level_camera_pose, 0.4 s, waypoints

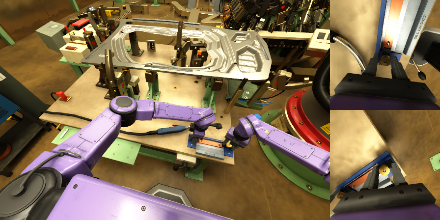R 350 664 263, 0 100 0, 78 0 -63, 38. L 172 664 309, 0 100 0, -24 0 -97, 38. Base. Head 14 53. Camera 706, 0 80 60, 100 0 0
R588666316500600500578500437038 L543666327500600500476500403038 B500500500 E500500

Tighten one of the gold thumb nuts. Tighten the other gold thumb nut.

R588666316500600500577500436000 L543666327500600500475500403000
